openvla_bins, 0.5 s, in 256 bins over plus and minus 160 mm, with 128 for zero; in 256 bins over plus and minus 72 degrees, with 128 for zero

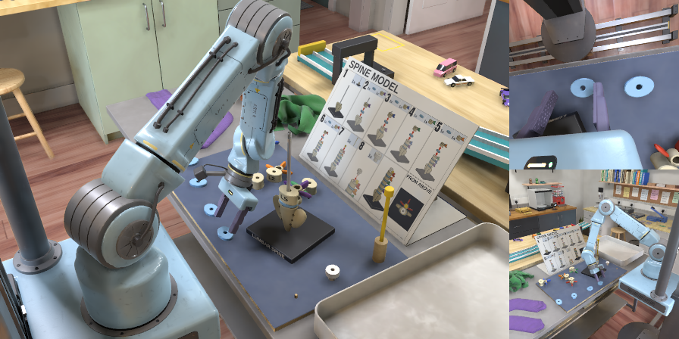R -81 103 1258, -42 86 28, -54 -48 69, 58. Base. Camera 871, -2 -82 -58

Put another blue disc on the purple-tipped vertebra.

129 147 142 128 132 130 195 128 128 128
